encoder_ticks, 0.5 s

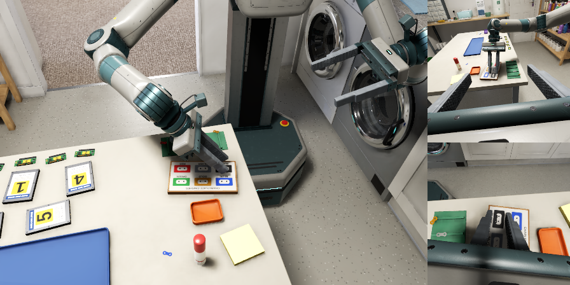R joints 50 50 -48 91 -84 76 -54, 642 -255 37, 8 61 -79, 99 -14 -1, 30. L joints 39 22 -19 112 -90 78 -29, 580 8 231, 7 -95 -31, -100 -9 4, 128. Torso joints 659. Camera 1232 -356 736, -69 9 -72, 12 99 1
2621,2613,1505,3078,1088,2916,1437,30,2494,2294,1829,3318,1029,2931,1723,128,659

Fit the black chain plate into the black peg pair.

2623,2613,1505,3087,1086,2915,1446,30,2494,2294,1829,3319,1028,2930,1723,128,659
